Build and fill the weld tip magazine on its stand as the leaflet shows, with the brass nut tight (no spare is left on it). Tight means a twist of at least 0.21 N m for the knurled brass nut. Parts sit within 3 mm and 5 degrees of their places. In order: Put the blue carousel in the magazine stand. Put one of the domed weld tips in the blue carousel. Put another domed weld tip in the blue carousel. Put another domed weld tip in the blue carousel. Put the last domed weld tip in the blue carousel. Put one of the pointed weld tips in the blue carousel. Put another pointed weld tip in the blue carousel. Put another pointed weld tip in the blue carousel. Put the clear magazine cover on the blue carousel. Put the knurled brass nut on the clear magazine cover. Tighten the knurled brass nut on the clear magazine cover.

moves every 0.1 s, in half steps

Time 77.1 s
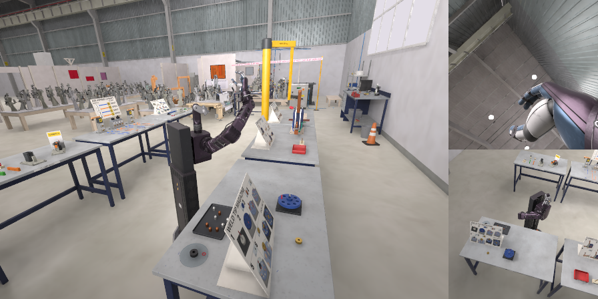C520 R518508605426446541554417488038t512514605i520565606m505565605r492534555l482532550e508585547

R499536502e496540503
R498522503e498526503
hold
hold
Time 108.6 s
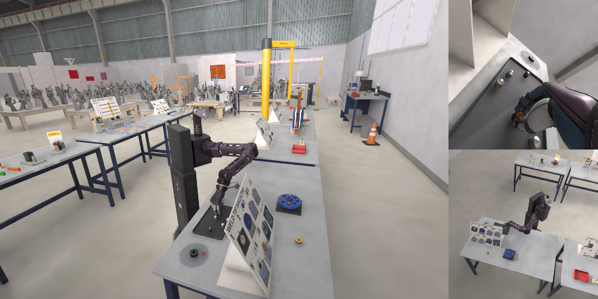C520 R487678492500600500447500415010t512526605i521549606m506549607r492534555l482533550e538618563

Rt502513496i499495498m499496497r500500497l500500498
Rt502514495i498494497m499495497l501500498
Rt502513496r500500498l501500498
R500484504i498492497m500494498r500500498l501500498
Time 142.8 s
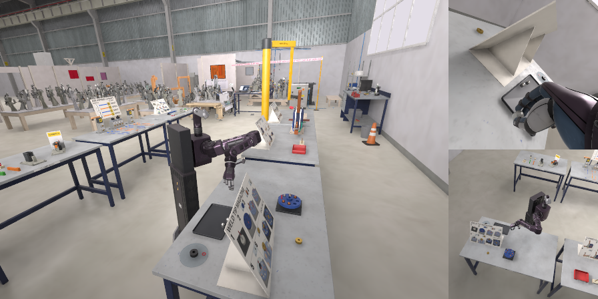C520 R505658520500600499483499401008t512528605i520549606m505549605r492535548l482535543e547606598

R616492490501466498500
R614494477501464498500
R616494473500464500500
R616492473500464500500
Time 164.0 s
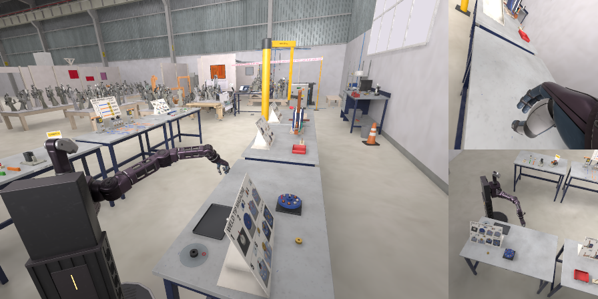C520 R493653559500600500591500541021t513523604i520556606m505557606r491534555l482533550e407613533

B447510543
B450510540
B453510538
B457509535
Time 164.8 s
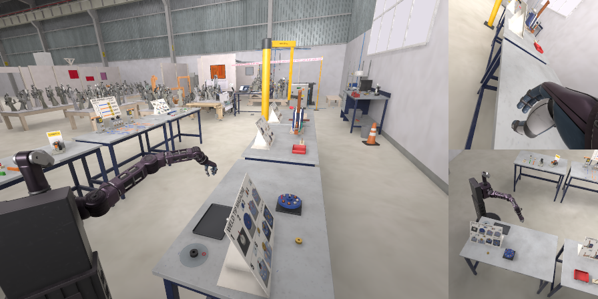C520 R472653555500600500580500559021t513523604i520556606m505557606r491534555l482533550e394613512

B478505518
B482504514
B487503510
B492502507
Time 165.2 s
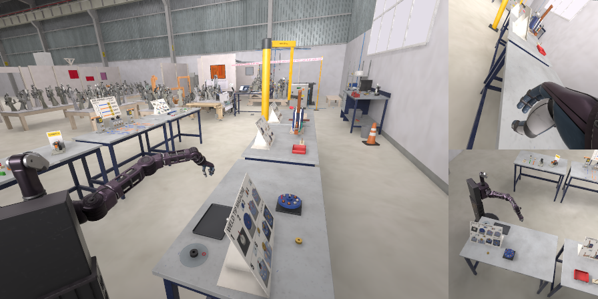C520 R469653554500600500578500562021t513523604i520556606m505557606r491534555l482533550e392613507

B496501504
B495501505
B487503512
B475506523
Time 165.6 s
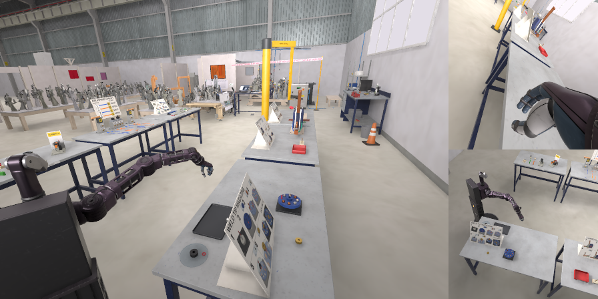C520 R465653555500600500576500565021t513523604i520556606m505557606r491534555l482533550e391613506

B463509533
B454512542
B446513550
B440514555
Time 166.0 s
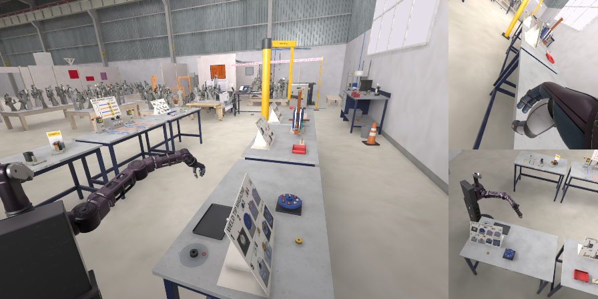C520 R454653551500600500569500572021t513523604i520556606m505557606r491534555l482533550e384612494

B435514559
B434514561
B435514559
B437514557
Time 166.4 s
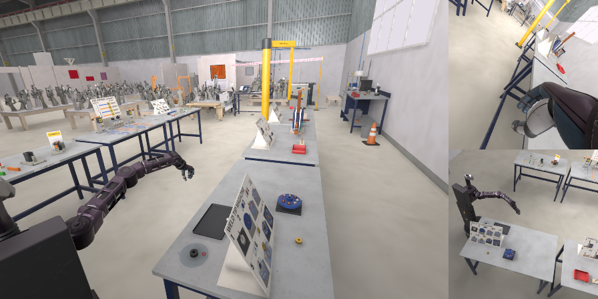C520 R435653543500600500553500585021t513523604i520556606m505557606r491534555l482533550e378613476

B443513553
B449512548
B458510539
B468508529
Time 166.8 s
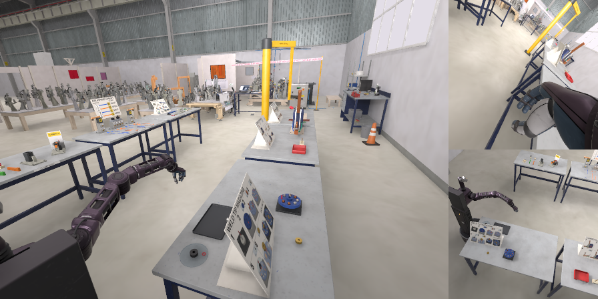C520 R424653536500600501543500590021t513523604i520556606m505557606r491534555l482533550e376613461

B479505519
B490503509
hold
hold
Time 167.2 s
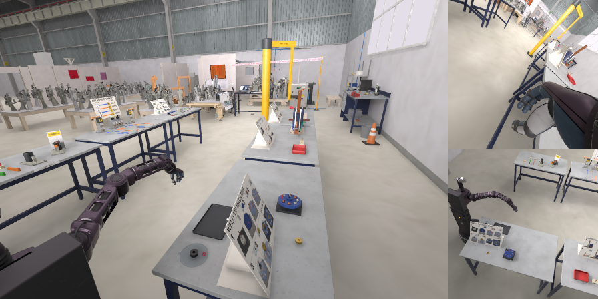C520 R421653535500600500540500592021t513523604i520556606m505557606r491534555l482533550e375613457

hold
hold
R508498474500506500500t500495500i500505500m500504500
R517498450500514500500t500487500i500513500m500512500
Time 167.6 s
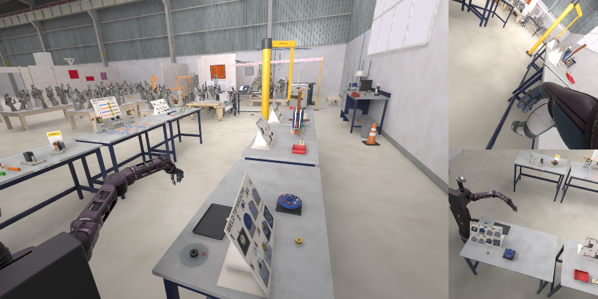C520 R422653532500600500542500591026t513520605i520559606m505559606r491534555l482533550e374612457

R524498421500524500500
R528498406500532500500
R534500395498538499500
R536500392498542499500e458486490
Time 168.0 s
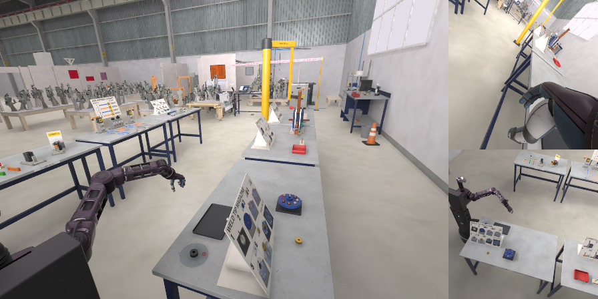C520 R428653514500600501561500579046t513510604i520569606m505568606r491534555l482533550e362608455

R539500389498548499500
R538498388498550499500
R538498388498554499500
R536498392498554499500
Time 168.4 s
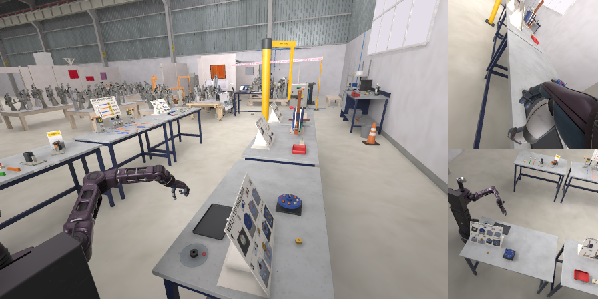C520 R435653494500600501582500557046t513510604i520569606m505569606r491534555l482533550e355607454

R538500391498556499500
R539498389497556501500
R538498391497556501500
R537498390500556500500
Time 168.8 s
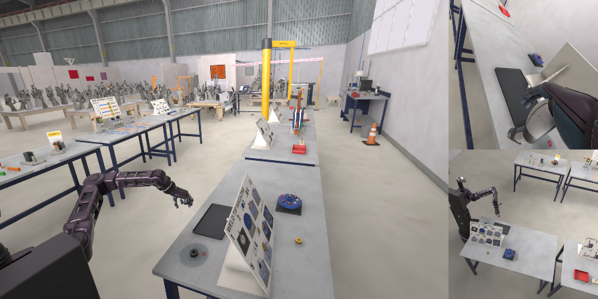C520 R443653473500600500598500522046t513510604i520569606m505569606r491534555l482533550e355610455

R537500390498556499500
R538500388498554499500e534512510
R539498389498552499500
R538500391500550500500
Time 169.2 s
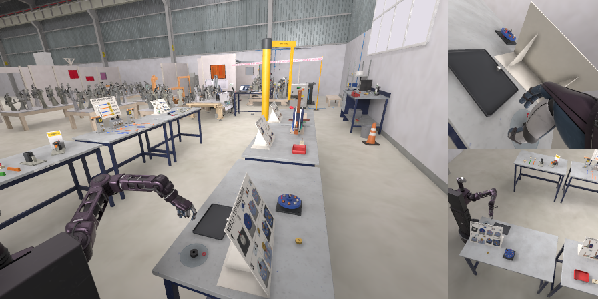C520 R452653448500600501598500480046t513510604i520569606m505569606r491534555l482533550e361613456

R536506392498546499500
R534518395498542499500
R529540411498538499500
R522562432500534500500
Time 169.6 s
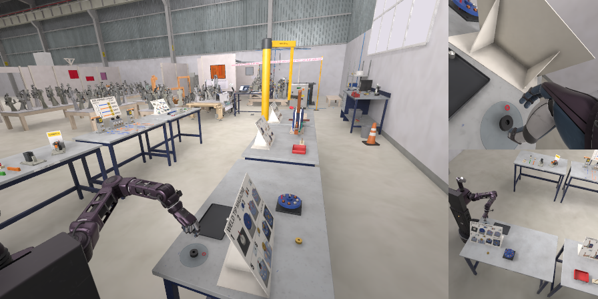C520 R459659429500600500588500453046t513510604i520569606m505569606r491534555l482533550e372616458

R511568460500522500500
R503560483
R497536496
R498514499
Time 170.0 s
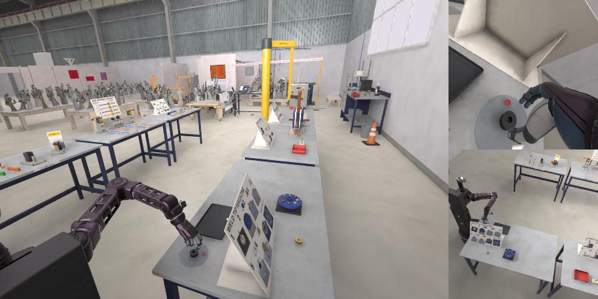C520 R460669426500600500585500447046t513510604i520569606m505569606r491534555l482533550e376618458

hold
hold
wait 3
R497498501
hold
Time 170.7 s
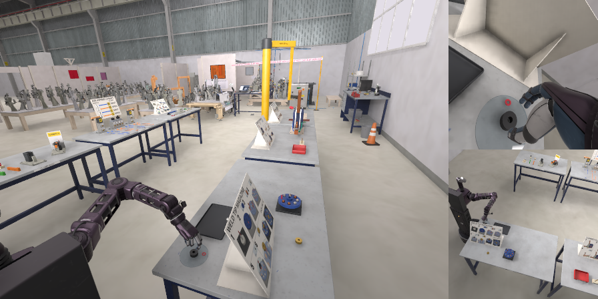C520 R460669426500600500585500448046t513510604i520569606m505569606r491534555l482533550e376618458

hold
hold
R500526496
R499550493
R499556493
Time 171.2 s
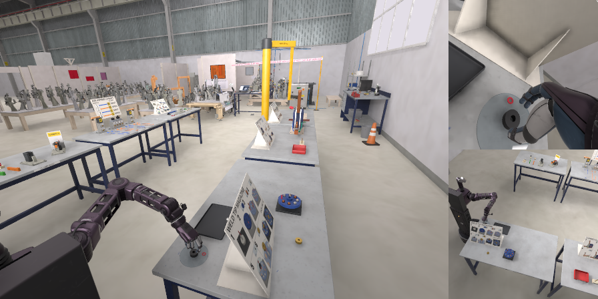C520 R460674426500600500585500447046t513510604i520569606m505569606r491534555l482533550e377619458

R497542496
R498524499
R498508499
hold
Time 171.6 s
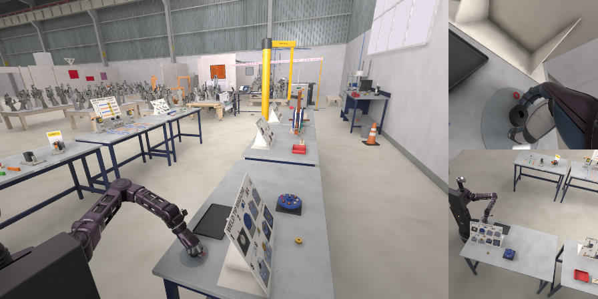C520 R460680426500600500585500448046t513510604i520569606m505569606r491534555l482533550e378620459

hold
Rt500506500i500495500m500495500
hold
Rt500505500i500495500m500494500
Rt500504500i500494500m500494500
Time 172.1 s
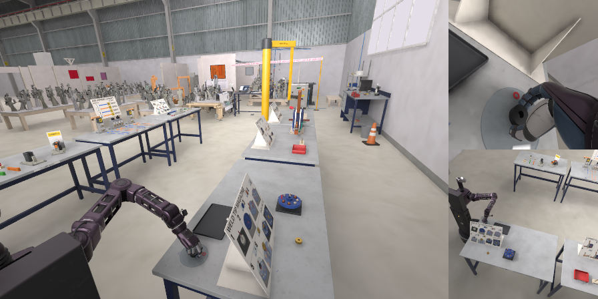C520 R460680425500600500585500447036t513515605i520564606m505563606r491534555l482533550e378620459

Rt500504500i500494500m500494500
Rt500504500i500494500m500494500
Rt500502500i500498500m500498499
Rt500509498i500497499m500496498r500500499l500500499
Rt501515497i499494498m500494497r500500497l500500498
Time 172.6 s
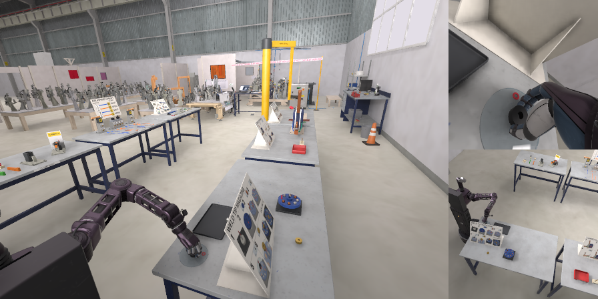C520 R460680425500600500585500448031t513515605i520560606m505559606r491534555l482533550e378620459

Rt501516496i499493498m500493497
R499486497t501516496i499492498m500491497r500500498l501500498
R499462497r500500498l501500498
R497434498r500500498
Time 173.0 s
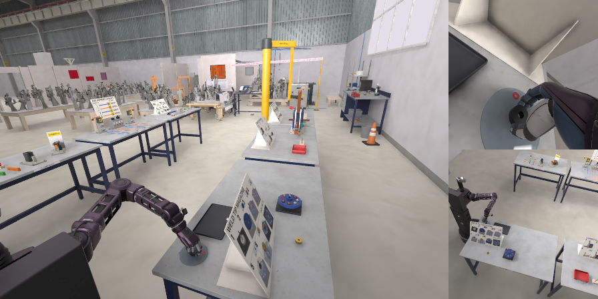C520 R460677425500600500585500448029t513517604i520559605m505559605r492534552l483533547e378619459

R497410498t501513497i499493499m500493498r500500498l500500498
R498394499t501515497m500492498r500500498
R501386498t501516497r500500498l500500498
R499384497i499492498r500501498l500501498
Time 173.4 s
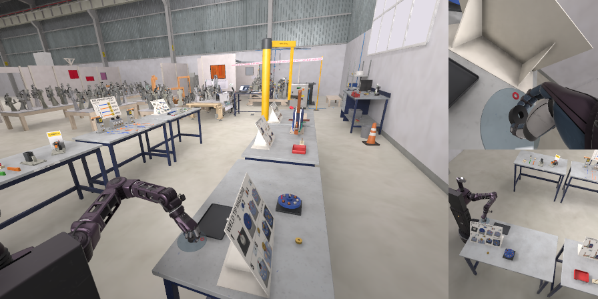C520 R460657425500600500585500447029t513517604i520559606m506559606r492533550l482533545e376617458

R499384497m499491497r500501498
R498386499e518466492
R498384499e513438485
R498384499e504418477
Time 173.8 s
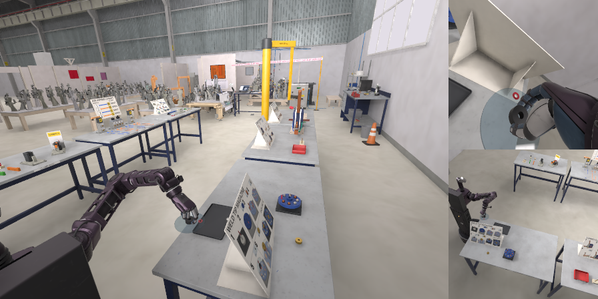C520 R460634426500600500585500448029t513517605i520559605m505559605r492534548l482534543e379610457

R499384497e499408469
R499386497e495404460
R498392499e492404454
R497404496e492418452
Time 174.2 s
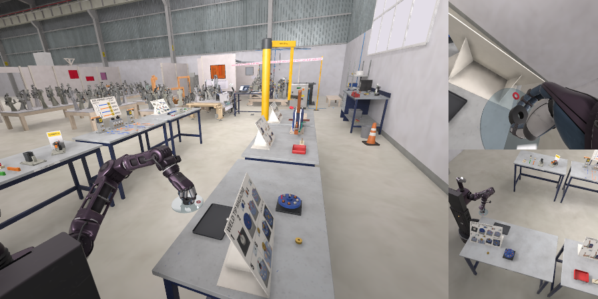C520 R460611425499600500585501447029t513517605i520559605m505559605r492534548l482534543e378591449

R497424496e496436459
R498452499e500462472
R499478502e500482488
Re501496498
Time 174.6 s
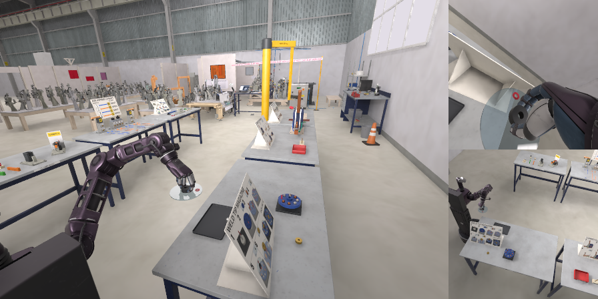C520 R460600425500600500585500447029t513517605i520559605m505559605r492534548l482534543e378581443

hold
hold
hold
hold
B499500501
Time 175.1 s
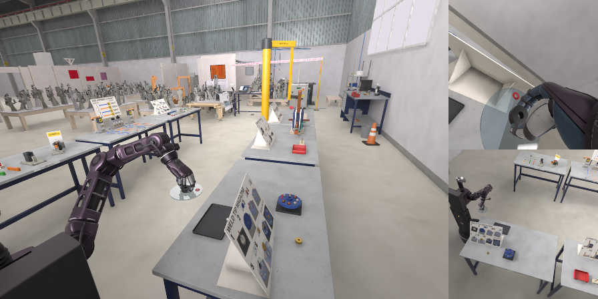C520 R460600425500600500585500447029t513517605i520559605m505559605r492534548l482534543e377581443

R497498498 B496501502
B491502504
B486503506
B480503509
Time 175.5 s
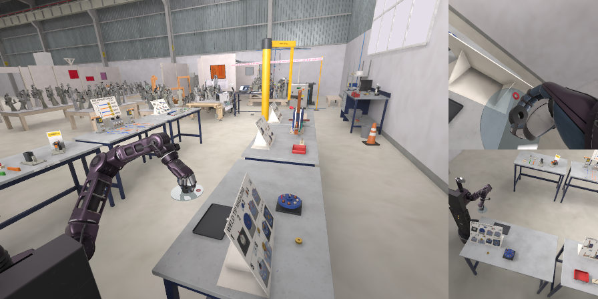C520 R461600424500600500586500448029t513517605i520559605m505559605r492534548l482534543e379581440

B476504511
B471505514
B467506515
B462507518
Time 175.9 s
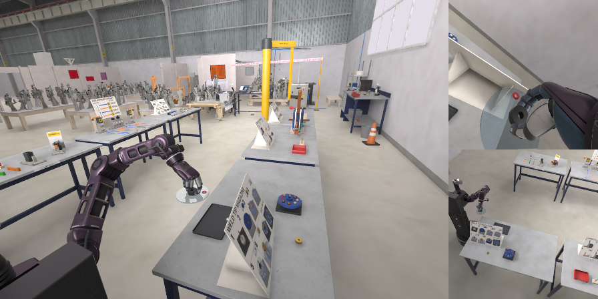C520 R468600419500600500588500452029t513517605i520559605m505559605r492534548l482534543e384581433

B458508519
B453508521
B450509523
B447509525
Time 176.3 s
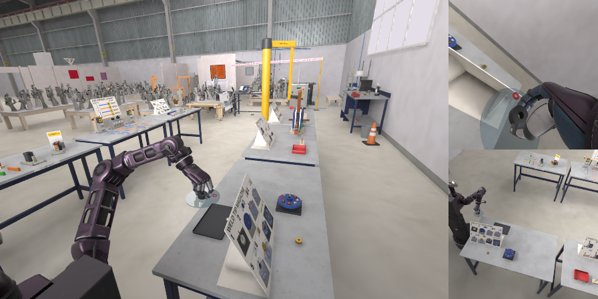C520 R479600413500600500591500458029t513517605i520559605m505559605r492534548l482534543e393581421

Rt502516496m500492498r500501499l500501500 B443510527
B440510527
B437511529
B435511530
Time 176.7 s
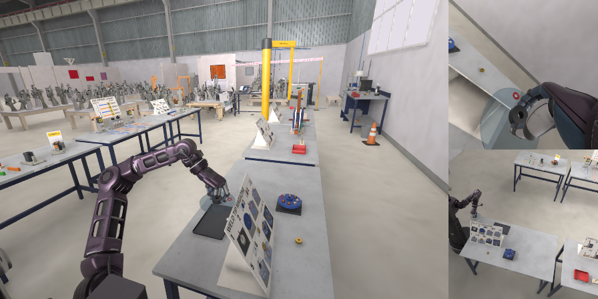C520 R492600405500600500594500466029t513517604i520559605m505559606r492535547l482535543e406581407

B432511532
B431511532
B429512533
B428512533
